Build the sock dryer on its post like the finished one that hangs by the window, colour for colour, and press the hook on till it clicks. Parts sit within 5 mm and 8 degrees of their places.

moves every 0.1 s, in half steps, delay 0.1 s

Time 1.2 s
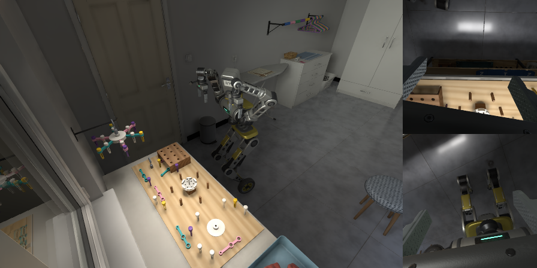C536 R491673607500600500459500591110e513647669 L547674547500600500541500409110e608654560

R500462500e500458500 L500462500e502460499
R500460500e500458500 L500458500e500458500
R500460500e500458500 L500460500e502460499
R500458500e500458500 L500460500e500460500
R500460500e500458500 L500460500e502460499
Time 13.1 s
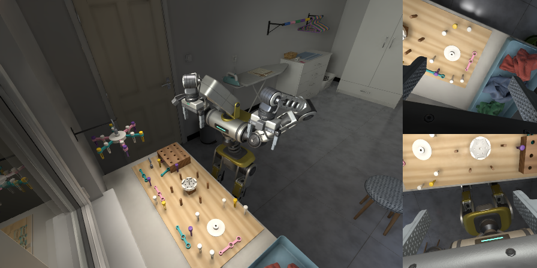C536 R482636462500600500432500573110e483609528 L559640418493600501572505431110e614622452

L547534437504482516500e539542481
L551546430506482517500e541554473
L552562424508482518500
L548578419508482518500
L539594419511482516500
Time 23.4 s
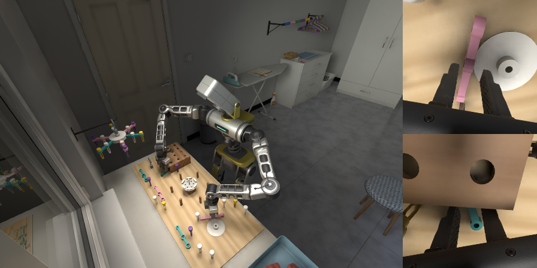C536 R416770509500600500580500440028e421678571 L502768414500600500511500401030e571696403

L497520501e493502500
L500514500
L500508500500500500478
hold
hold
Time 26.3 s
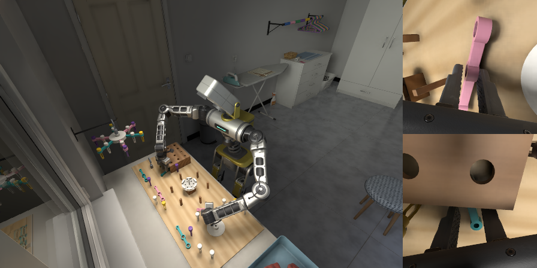C536 R416770509500600500580500440028e421678571 L496772426499574567495567426020e562707407

L500496496
L501492491
L501486487
L501484487
L500484488488502500500
L496486491474502501508
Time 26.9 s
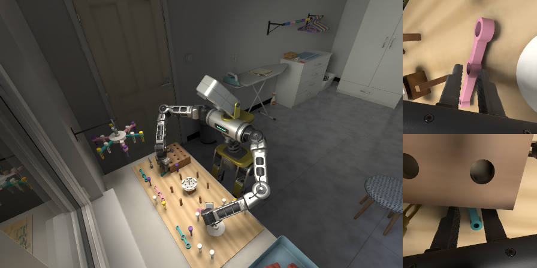C536 R416770509500600500580500440028e421678571 L496769423499575566495566425020e563705406

L491488495452502499500
L487492499434502498500
L475504506427504501500e477466491
L469516514430502500500
L473516514449502500500
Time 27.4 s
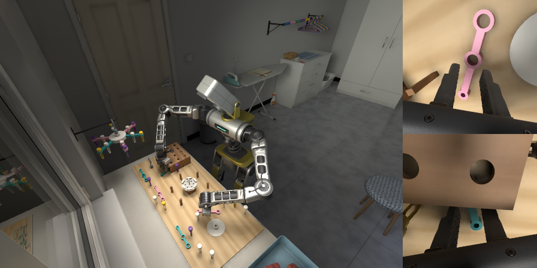C536 R416770509500600500580500440028e421678571 L492768423501598520492520402028e560697403

L483510509471500502500
L493506503487500502500
hold
hold
hold
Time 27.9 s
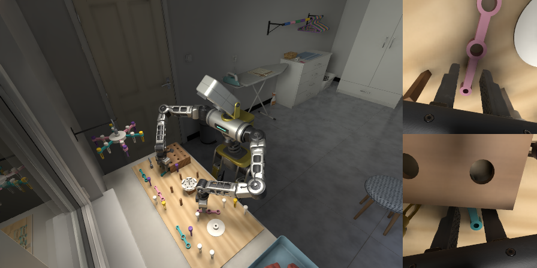C536 R416770509500600500580500440028e421678571 L489770425500600500492500400028e556697404

L499512497
L499524495
L499526497
L498520499
L498514499
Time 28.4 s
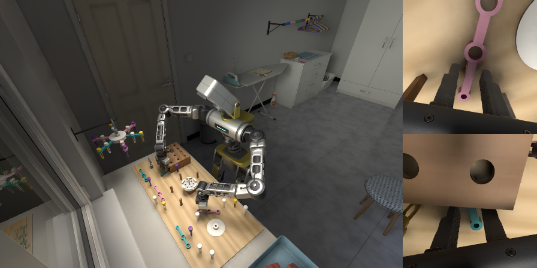C536 R416770509500600500580500440028e421678571 L489774424500600500492500400028e555700405

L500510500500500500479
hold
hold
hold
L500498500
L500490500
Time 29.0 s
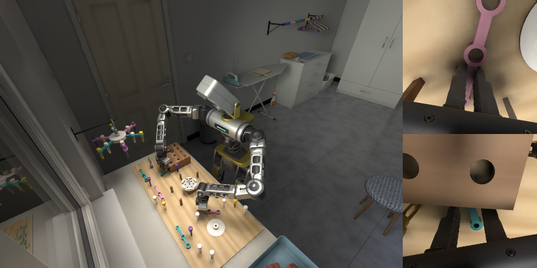C536 R416770509500600500580500440028e421678571 L489776424500600500492500400011e555700405

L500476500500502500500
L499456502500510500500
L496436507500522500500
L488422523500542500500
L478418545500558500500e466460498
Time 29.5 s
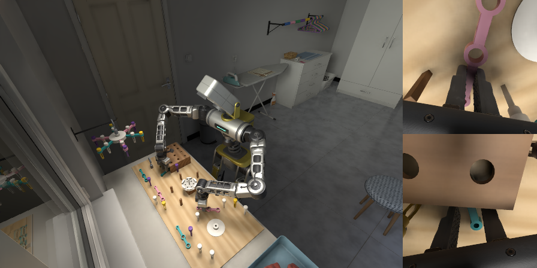C536 R416770509500600500580500440028e421678571 L488765425500600500480500402012e555695404

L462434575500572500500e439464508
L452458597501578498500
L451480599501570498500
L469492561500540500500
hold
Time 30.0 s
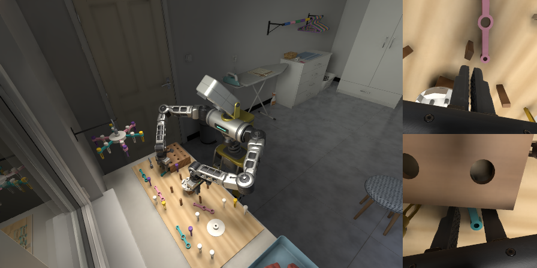C536 R416770509500600500580500440028e421678571 L477752446500600500426500432005e537690408

L500500500
hold
L500500500500500500523
L503502495
L509504489500496500500
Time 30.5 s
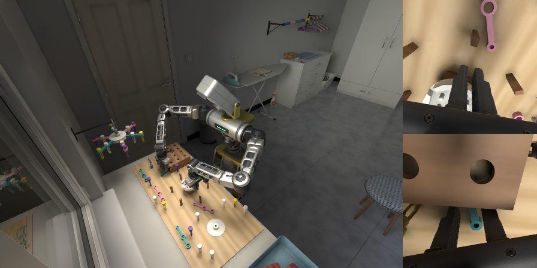C536 R416770509500600500580500440028e421678571 L477752447500600500425500434028e538690408

L523512474500488500500
L538520455500480500500
L554532437500470500500
L562544427500460500500
L558554434500460500500
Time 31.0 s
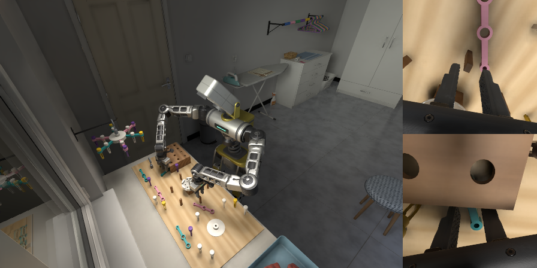C536 R416770509500600500580500440028e421678571 L487758436500600500439500421028e553693404

L543558451500468500500
L525548470500480500500
L510532487500490500500
L502518497
hold
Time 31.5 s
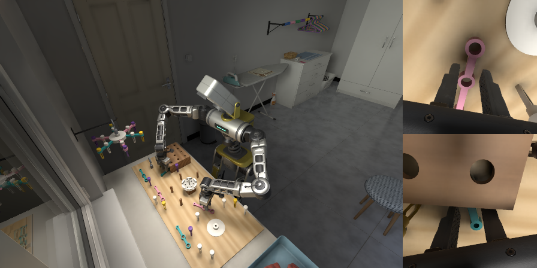C536 R416770509500600500580500440028e421678571 L495770427500600501457500410028e561697403

hold
L499502502
L499512502
L499522502500502500500e492502502
L499522502
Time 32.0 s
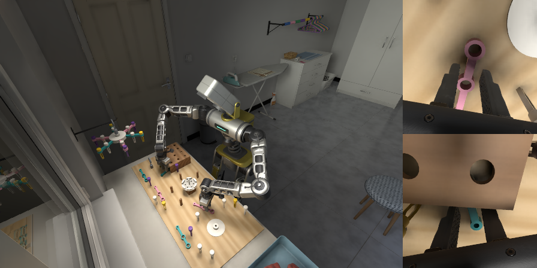C536 R416770509500600500580500440028e421678571 L495772427500600500456500410028e560697404

L498518499
L500514500
L500508500
L500504500
hold
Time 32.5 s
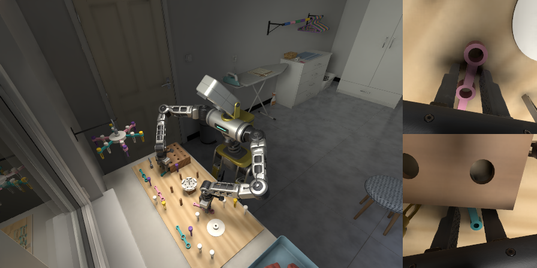C536 R416770509500600500580500440028e421678571 L494776427500600500456500410028e559699404

hold
L500500500500500500479
hold
hold
hold
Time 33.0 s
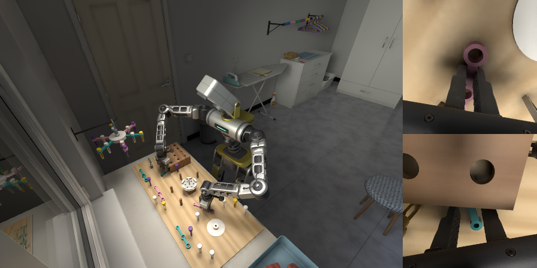C536 R416770509500600500580500440028e421678571 L494776427500600500456500410011e559699404

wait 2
L500490500
L500478500
L500456500
L499436502500502500500
L494410506500510500500
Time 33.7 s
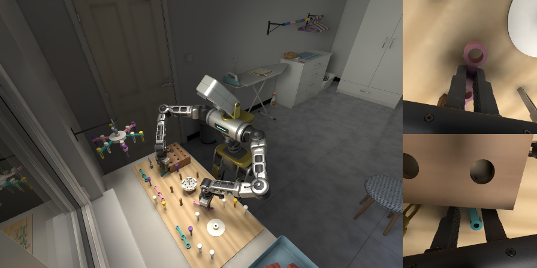C536 R416770509500600500580500440028e421678571 L494765427500600500454500411011e560695403

L488396512498520499500
L479414524498532499500
L468448539501542498500
L457488553501548498500e440492511
L451514559500548500500e430504519
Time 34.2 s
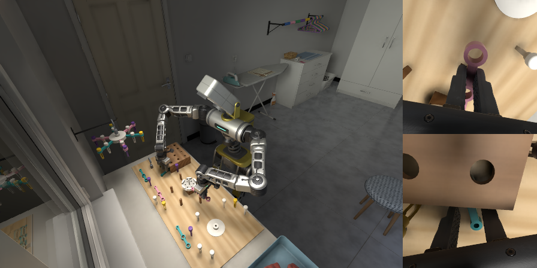C536 R416770509500600500580500440028e421678571 L487750435500600500430500429011e551688403

L466526542499534502500
L483526520501516503500
L497516505502504501500
L499506502
L499500502500500500500
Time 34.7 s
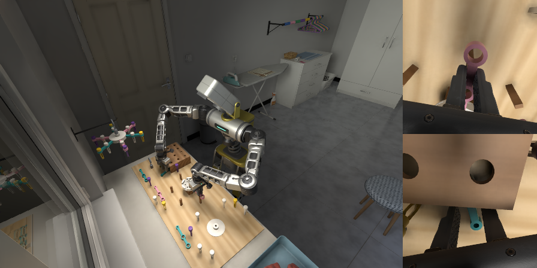C536 R416770509500600500580500440028e421678571 L482754441500600500419500441011e545690405

L500500500
hold
R500504500 L500502500
R500510500500498500500 L499506502501500498500
R500512500 L498508503
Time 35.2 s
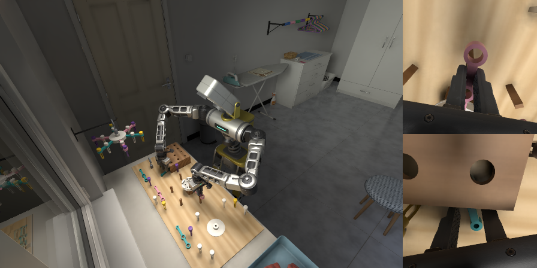C536 R416771509500600500581500441028e421678570 L482755441500600500419500441011e544690406

R498512499500498500500 L499508502
R498512499 L500508500
R500512500 L500510500
R500510500 L500510500
R500510500 L500510500
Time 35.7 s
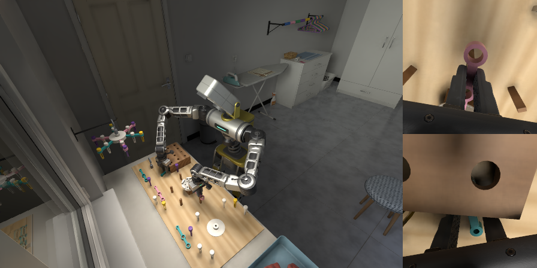C536 R416774509500600500581500442028e421680569 L482758441501600500419501441011e544692406

R500508500 L500510500
R500506500 L500510500
L500510500
R500502500 L500508500
hold
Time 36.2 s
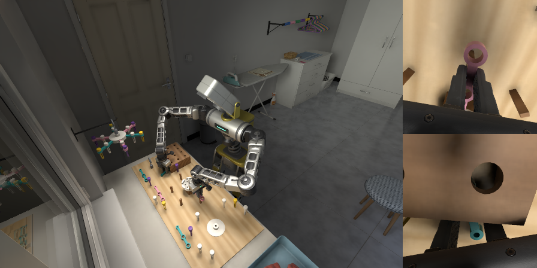C536 R416775509500600500581500442028e421681569 L482760441500600501419501441011e544693406

hold
R500500500500500500472 L500502500500500500512
hold
hold
hold
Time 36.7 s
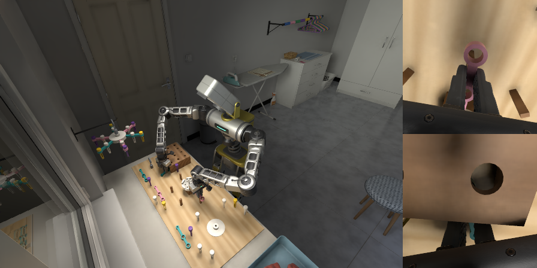C536 R416775509500600500581500442011e421681569 L482760441500600501419500441011e544693406

hold
hold
hold
R497500498 L500494500
R492498490 L500486500
R484496479 L498474496
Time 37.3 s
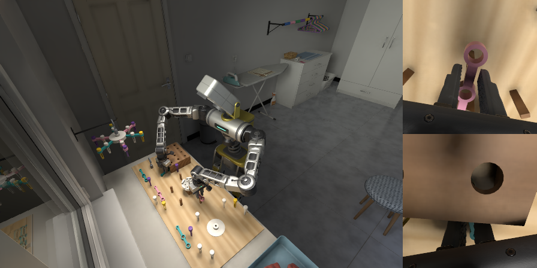C536 R415775508500600500581500442011e420681568 L482759441500600501419501441023e544693406

R476492470 L494460490500500500505
R469492466 L484462472499500502500
R469492463 L472478449498502503500
R469492463 L458498422497502505500
R469490463 L448518407495502504500e489494503
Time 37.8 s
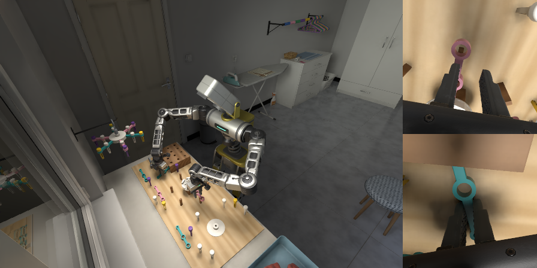C536 R408774500500600500581500442011e420681559 L478752433498600500419499442028e545689405

R480484463501490503500 L445532400494502506500
R500472461500472504500 L442538398493502508500
R523450458501452510500e499468474 L445542397495502509500
R540434456503432514500 L445542397496502507500
R556428464510426515500 L448540407494502506500
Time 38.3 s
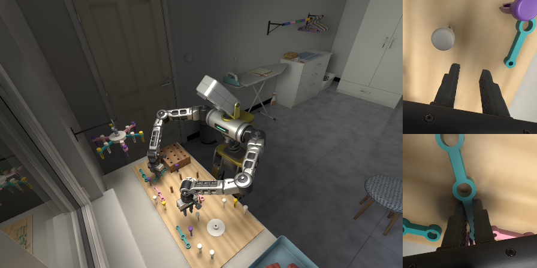C536 R408765489495600500593505464011e419676552 L463761406493600496418492443028e536692410

R568432480517434515500 L455540422494502506500
R585444494515446509500 L469534447
R605462504514456499500 L486528473
R619478499509456489500e507480469 L495518492
R624488483502448480500 L498508499
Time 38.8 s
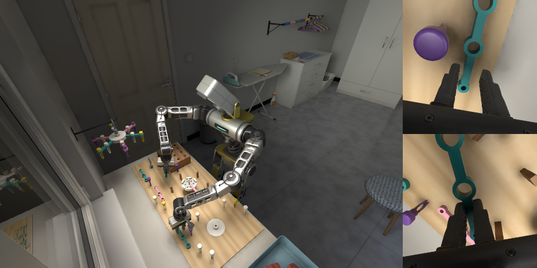C536 R434750486487599506597511523011e421667545 L455770391490599494418488444028e527697417

R612502471496444479500
R591514468493448480500
R559522475495462485500
R529522487497480493500
R510516494
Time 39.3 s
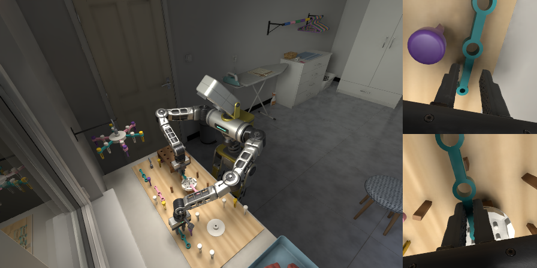C536 R454753480499600501581500558011e422671537 L455770391490599493418488445028e527697417

R501508498
R498502499500500500500
hold
R499500502
L500504500
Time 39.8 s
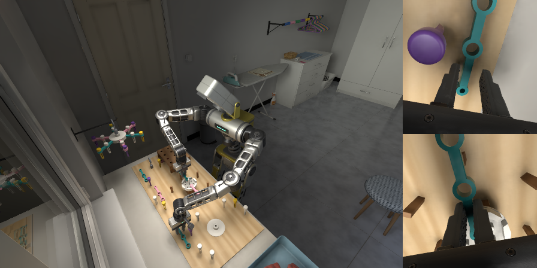C536 R455754479499600500580500559011e422672537 L455770391490599493418488445028e527697417

R499502502498500499500 L500508500
L499510502
R500504500 L499510502
R501508498 L500512500
R500510500 L500512500
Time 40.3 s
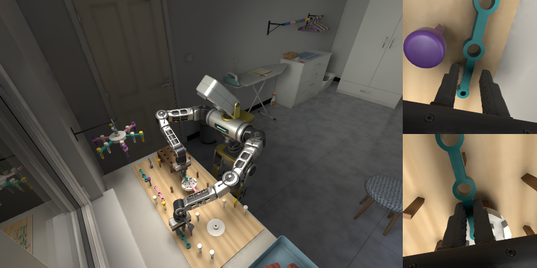C536 R455755479500600500580500559011e422672537 L455773391490599493418488445028e526698418

R500510500 L500510500
R500510500 L500510500
R500510500 L500510500
R500510500
R500510500 L500504500
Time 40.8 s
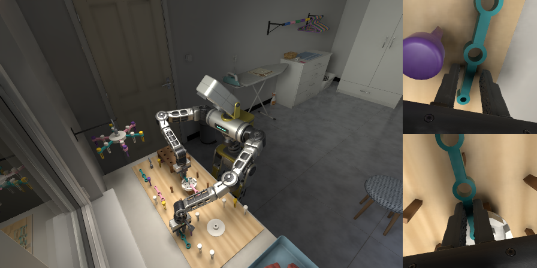C536 R455758479500600500581500559011e422674537 L455775391490599493418488445028e526700419

R500508500
hold
hold
hold
R500500500500500500512 L500500500500500500472
hold
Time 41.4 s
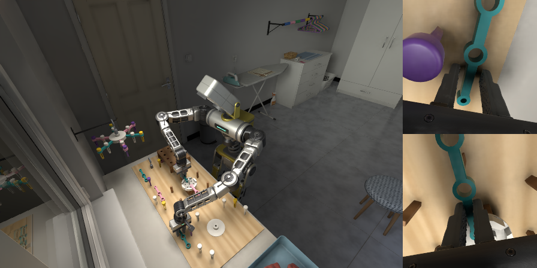C536 R455759479500600500581500559013e422674537 L455775391490599493418488445027e525700419

hold
hold
R500496500 L500498500
R500488500 L500490500
R498476499 L499474502500504500500
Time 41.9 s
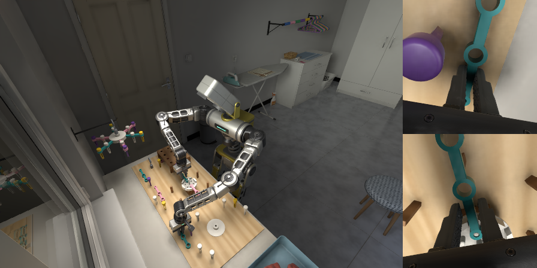C536 R455759479500600500581500559023e422674537 L455775391490599493418488445011e526700418

R489464496 L500454504500508500500
R470462492500502500505 L501440517500516500500e521464473
R440480483 L503428539501528498500
R414504472500502500500e499498506 L505430566501540498500
R396528468 L505442594501550498500
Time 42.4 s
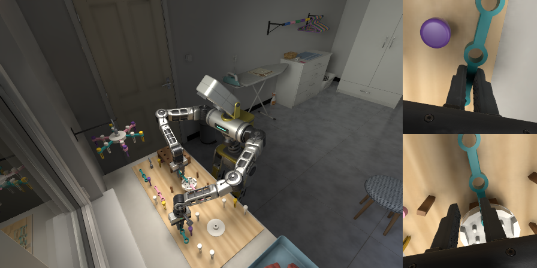C536 R446752476500600500581500559028e421671539 L455760397489599495410488459011e532691412

R389542464500502500500 L506458615501558498500
R388550466 L504474626501564498500
R392550466500502500500 L505486629503564499500
R403548468 L507490630502562501500e483494509
R425544477499502502500 L505494624502554501500e478494513
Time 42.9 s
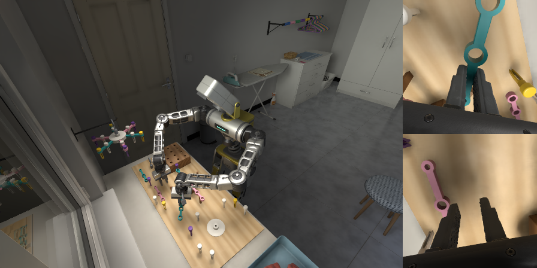C536 R416763467501600500582499557028e423681532 L457752429489599501401489512011e532689411

R459536487 L506498608502542501500
R485524494 L505504582502528501500
R498512496 L503512546500516500500
L500514516500506500500
R500500500 L498510503
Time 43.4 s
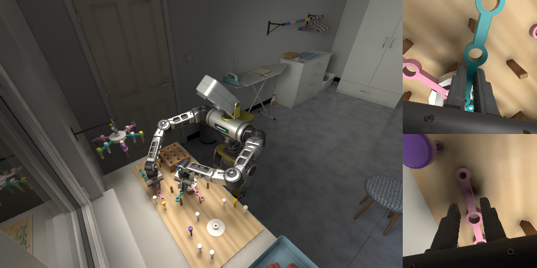C536 R409770465500600500583500556028e425686529 L458753450489599505409488540011e527690414

hold
hold
hold
R500502500 L500502500498500496500
R500506500 L502504501493500489500
R500510500 L501506503490500482500
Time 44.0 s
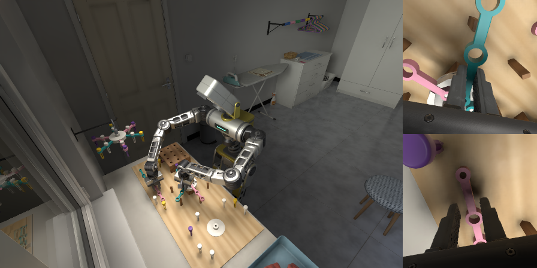C536 R409770465500600500583500556028e425686529 L458754450491600504409490540011e525690416

R500512500 L499506502492500486500
R500512500 L500504500497500493500
R500512500 L500506500
R500510500 L500510500
R499510502 L500512500
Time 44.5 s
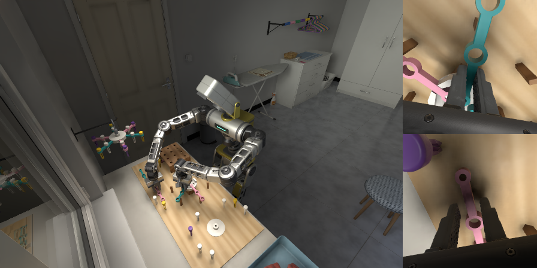C536 R409773465500600500583500556028e426688528 L458756451499600499409500540011e522690419

R500508500 L500510500
R500506500 L500510500
R500504500 L500510500
R500504500 L500510500
L500510500
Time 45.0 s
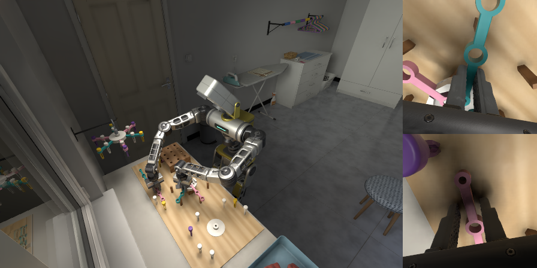C536 R408775465500600500583500556028e426689528 L458759451499600499409499540011e522691419

hold
L500502500
hold
hold
R500500500502500501472 L500502500500500500512
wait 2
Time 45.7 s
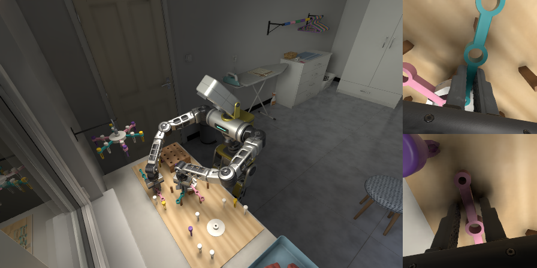C536 R408775465500600500583500556011e426689527 L458760451499600500409499541023e522692419

R500500500
R500498500 L500496500
R500490500 L500490500
R500478500500498500500 L500482496
R502460501500490500500 L505472487500496500500
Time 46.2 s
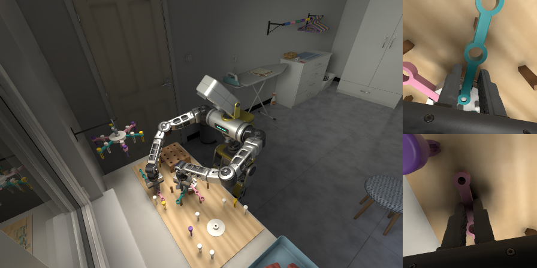C536 R408773465500600500582500557011e426688528 L458758450499600500409499541023e522691419

R505442503500476500500 L515468471500490500519
R514424511500456500500 L529474447500482500500e536478468
R530418520501440498500 L540482421500472500500
R548432533501430498500 L550488404501464498500
R563456542501424498500 L554492397501460498500
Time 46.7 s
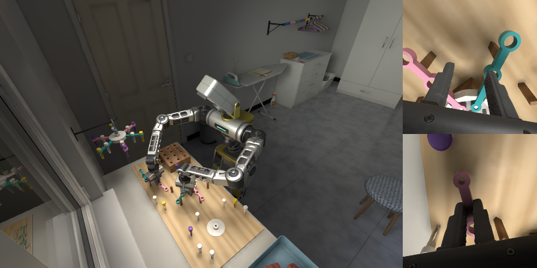C536 R415755469499600500551500586011e422676537 L466752434499600500402500521042e534687410

R577476543500418500500e492470542 L554494397500458500500
R588488536500414500500e495478532 L551496402500462500500
R592494529501412498500e498490515 L543498416501472498500
R593498520501412498500e501494498 L531504437501482498500
R596500515501412498500 L516512465500490500500
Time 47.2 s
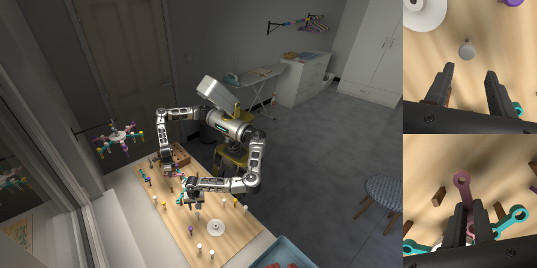C536 R437751478500600499474500597011e421671544 L479751411500600501400500491042e550686403

R601500511500412500500 L508514486
R609500509500412500500
R610502507501418498500 L500504500498500499500
R599506505501434498500
R579510505500454500500
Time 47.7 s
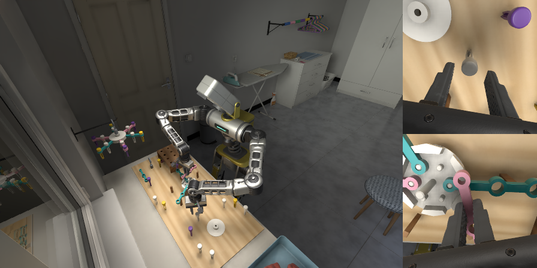C536 R465752480500600500415500552011e423672534 L480753409500600500401500489042e550687403

R545514503500474500500
R518516501500488500500
R504510500
hold
hold
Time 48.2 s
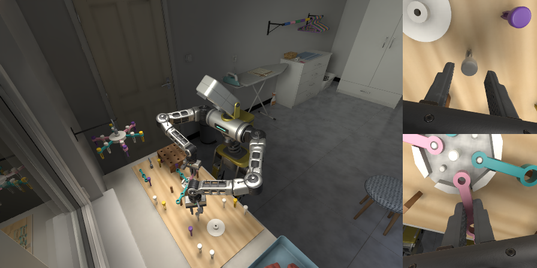C536 R472754481500600500409500541011e424673529 L480753409500600500401500490042e550687403

hold
R498502499 L500506500
R498504499 L501510503
R498506499 L501512503
R498506499 L499512502
R500506500 L500512500
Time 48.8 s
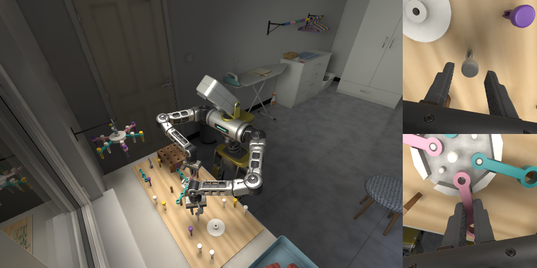C536 R471756481500600500409500541011e424674529 L479756410500600500401500490042e550688403

R500508500 L500512500
R500510500 L500512500
R500510500 L500510500
R500510500 L500508500
R500510500 L500508500
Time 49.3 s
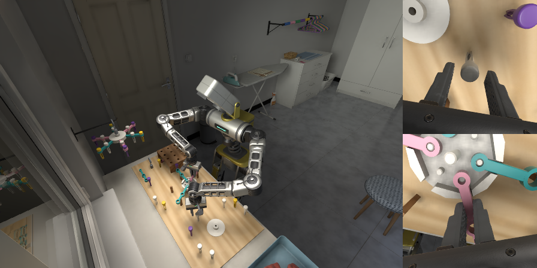C536 R471758481500600500409500541011e425676529 L479758410500600500401500490042e550689404

R500510500
R500508500e499500497 L500502500
Re500496500
L500502500
R500502500
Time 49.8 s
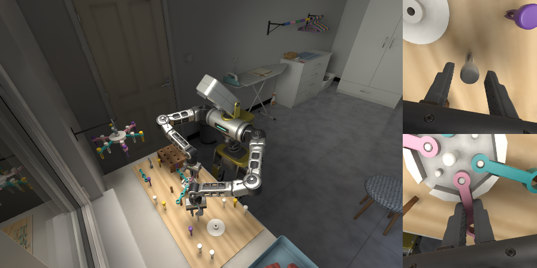C536 R471759481500600499409500541011e425676528 L480759410500600500401500490042e550689404

hold
R500502500501500498512 L500498500500500500474
hold
hold
hold
R500496500 L500498500
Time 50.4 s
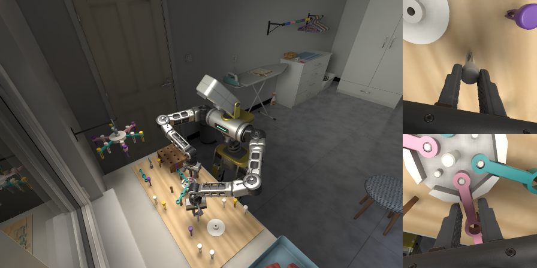C536 R471760481500600500409500541023e425676528 L480759410500600500401500490022e550689404

R500488500 L500490500500500500492
R495478501500502500500 L500480500500502500500
R479470504501510503500 L500462500500512500500
R454470507502522504505 L500446507500528500500
R418482512506542506500 L499432521500552500500
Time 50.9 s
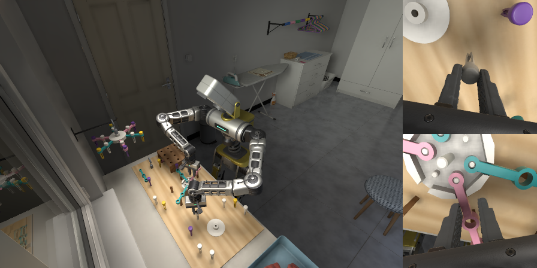C536 R466754481499600501412499548028e423672532 L480751410500600500400500500022e551686403

R389492515509560508500 L497428536500572500500e495462497
R372500520509574512500e490490548 L498438550500582500500e493464500
R369500520509582517500e493488540 L498454562501584498500
R370500518508586518500e495492527 L499470569501584498500
R372500520508588521500 L498482573500584500500
